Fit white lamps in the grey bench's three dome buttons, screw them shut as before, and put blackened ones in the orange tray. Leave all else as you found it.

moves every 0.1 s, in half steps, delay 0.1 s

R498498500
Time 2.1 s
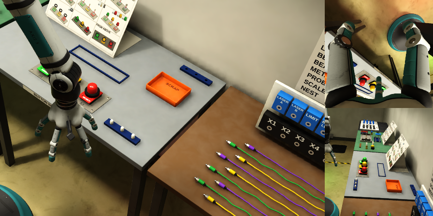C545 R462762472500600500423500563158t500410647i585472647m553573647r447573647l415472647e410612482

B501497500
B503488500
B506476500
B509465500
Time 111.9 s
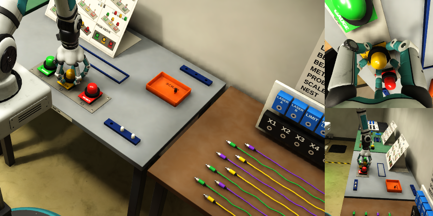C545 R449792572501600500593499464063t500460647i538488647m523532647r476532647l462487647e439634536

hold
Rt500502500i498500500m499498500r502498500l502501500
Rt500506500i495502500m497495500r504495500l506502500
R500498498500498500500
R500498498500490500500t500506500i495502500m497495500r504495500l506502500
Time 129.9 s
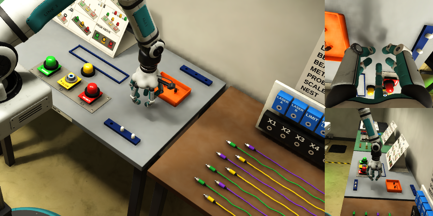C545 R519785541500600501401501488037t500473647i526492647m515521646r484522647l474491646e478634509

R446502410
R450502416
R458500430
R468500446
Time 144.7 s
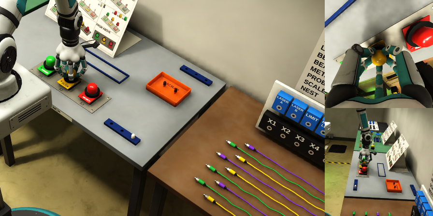C545 R449788572500600499451499413033t500475646i524492646m515519647r487520647l477492647e439632535

Rr500501500
Rt500500499m501500499r500500499l500500499
R500500496502502500500t500499499i501499499m501500499r500500499l500500499
Rt500495500i505498500m503504500r497504500l496498500
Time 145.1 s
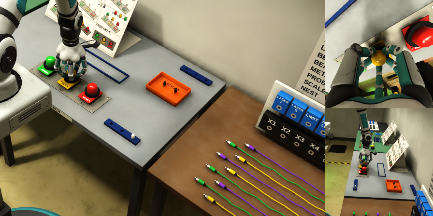C545 R450789572500600500450500413036t500473646i525492646m516520647r486522646l476492646e439632535

R500498498t500491501i508497501m506509500r494508500l490497500
Rt500489501i511497501m507510500r492509500l488496500
Rt500491500i509497500m506509500r493508500l490497500
R500498496500502500500t500495500m503505500r496504500
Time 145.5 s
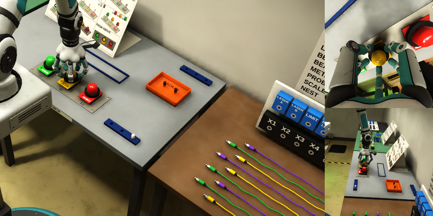C545 R450789572500600500450500414056t500463647i534489647m522528647r479529646l466489646e439632535

Rm501503500r498502500
R500504498500500500500
R500510498500498500500
R500512498500496500500
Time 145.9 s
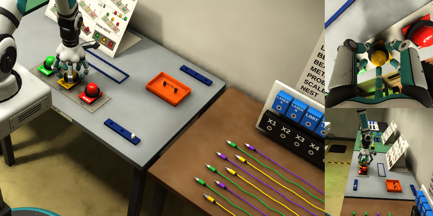C545 R449789572500600500449500414063t500460647i538488646m524532647r477532647l462487646e439632535

R500510498
hold
hold
hold
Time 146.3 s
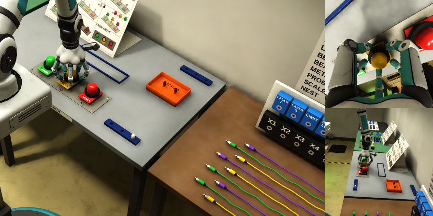C545 R449791572500600500451500413064t500460647i538488646m524532647r477532647l462487646e439634536

Rt500504500i497501500m498497500r502497500l503501500
R500500498t500505500i496501500m497496500r503496500l504502500
Rt500505500i496501500m497496500r503496500l504502500
R500498498500508500500t500505500i496501500m497496500r503496500l504502500
R500498496500544500500t500505500i496501500m497496500r500500499l504501500
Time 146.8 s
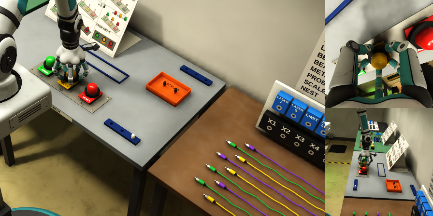C545 R449792572500600500450499413055t500465647i534489646m521529647r479529647l466489646e439634536

R500498496500584500500t500500499i501500500m499500500r499500500l505501500
R500498496500602500500t500504498i496501499m497496498r503495498l504501499
R500498498500606500500t500506498i494502498m495494497r505492498l506502498
R500498498500606500500r505493498
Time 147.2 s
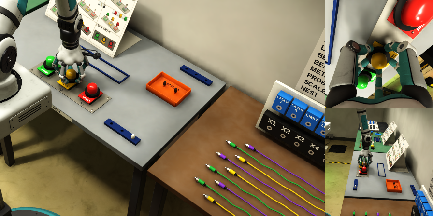C545 R449792572500600500405499468053t500466647i533489646m521528647r480529646l467490647e439634536

R500498498500604500500r504494498
R500498498500604500500
R500498498500606500500r503494498
R500498498500606500500
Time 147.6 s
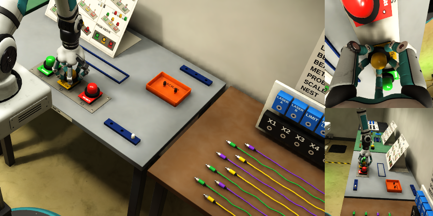C545 R449792572500600500406500535052t500466647i533489646m521528647r480529647l467490647e439634536

R500498498500606500500
R500498498500606500500
R500498498500604500500
R500498498500604500500
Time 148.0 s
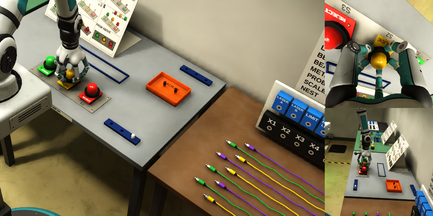C545 R449792572500600500469500595052t500466647i533489646m520527647r480528647l467490647e439634536

R500498498500606500500
R500498498500606500500
R500498498500606500500
R500498498502606500500
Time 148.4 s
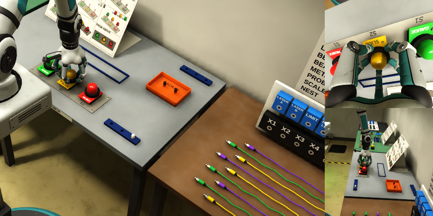C545 R449792572500600500546500589052t500466647i533489646m520527647r480528647l467490647e439634536

R502498498502606500500
R502498498500604500500
R500498498500604500500
R500498498500606500500
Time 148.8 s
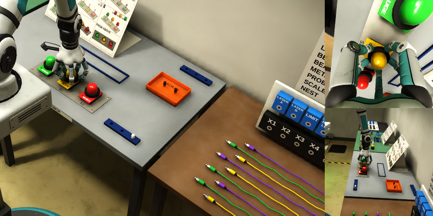C545 R449792572500600500592500539052t500466647i533489646m520527647r480528647l467489647e439634536

R502498498502606500500
R502498498502606500500
R500498498500606500500
R500498498500606500500
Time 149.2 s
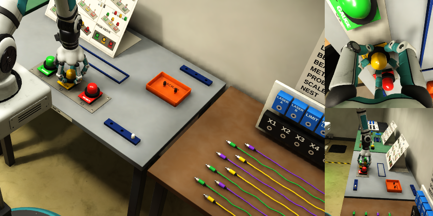C545 R449792572500600500592500461052t500466647i533489646m520527647r480528647l467489647e439634536

R500498496500604500500
R500498496500604500500
R500498498500606500500
R500498498500606500500
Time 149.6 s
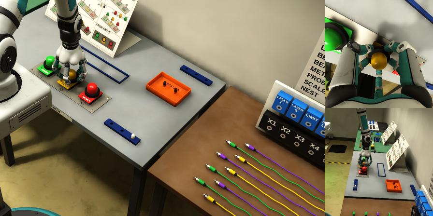C545 R449792572500600500528500404052t500466647i533489646m520527647r480528647l467489647e439634536

R500498496500578498500
R500498496500534498500
R500498498500508500500
hold
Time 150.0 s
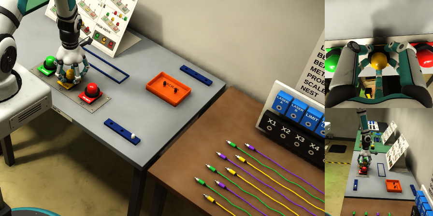C545 R449792572500600500493500400052t500466647i533489646m520528647r480528647l467489647e439634536

hold
Rt500505498m497495498r503495498l506502497
Rt500502499i497501499m498498499r501498499l503501499
Rt500499500i500499500m499500500r500499500l500500501
R500498496500498500500i501500500m500501500r499500500l499500500
R500498496500490500500t500499500i501500500r500501500l499500500
R500498498500456500500t500499500i501500500m501501500r499501500
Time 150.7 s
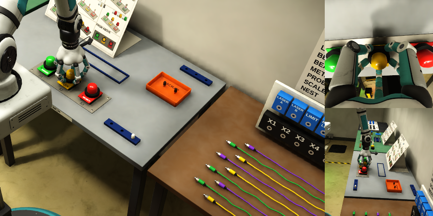C545 R449792572500600499495499400055t500465647i534489647m521529647r479529647l466489647e439634536

R500498498500418500500t500498500i502499500m501501500r499502500l498500500
R500498496500398500500t500495500i504498500m503503500r497504500l495499500
R500498496502394500500i503499500m503503500r498502500l496499500
R500498498502394500500m502502500
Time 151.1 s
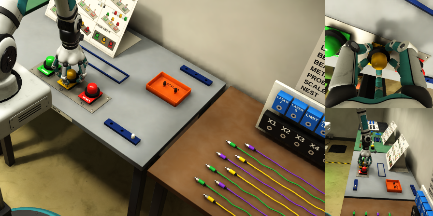C545 R449792572500600499544499410060t500462647i536488647m522530647r477531647l464489647e439634537

R502498498500396500500l500499500
R502498498500396500500
R500498498500394500500t500501500
R500498498500394500500
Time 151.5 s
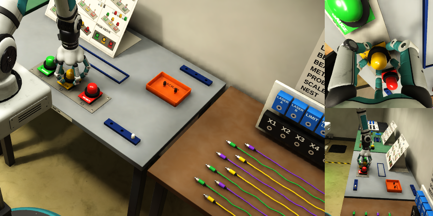C545 R449792572500600500595500468064t500459647i538488647m524532647r476532647l462487647e439634536

R500498498500396500500
R500498496500396500500
R500498496500394500500
R500498498500394500500
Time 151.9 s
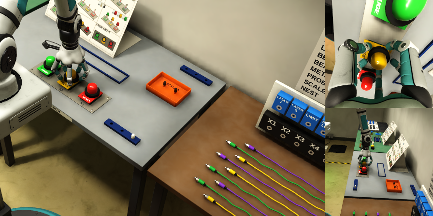C545 R449792572500600500584500554064t500460647i538488647m524532647r476532647l462487647e439634536

R502498498500396500500
R500498498500396500500
R500498498500394500500
R500498498500394500500
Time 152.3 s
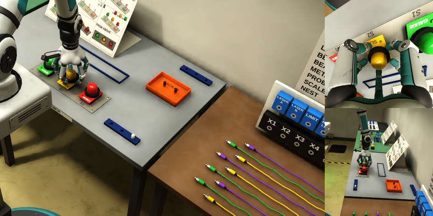C545 R449792572500600500530500595064t500460647i538488647m524532647r476532647l462487647e439634536

R500498496500396500500
R500498496500396500500
R500498498500394500500
R500498498500394500500
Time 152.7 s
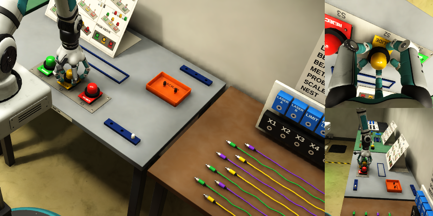C545 R449792572500600500445500583064t500460647i538488647m524532647r476532647l462487647e439634536

R500498498500396500500
R500498496500396500500
R500498496500394500500
R500498498500398500500
